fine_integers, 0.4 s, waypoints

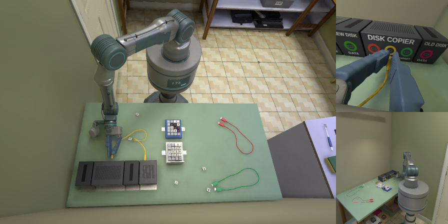R 501 -479 52, 93 -19 -32, -25 -95 -18, 8. Base. Camera 762 -290 1039, -40 16 -90, 25 97 6
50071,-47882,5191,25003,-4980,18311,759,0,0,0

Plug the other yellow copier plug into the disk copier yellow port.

51176,-48263,5415,25025,-4797,18307,11,2,-3,0
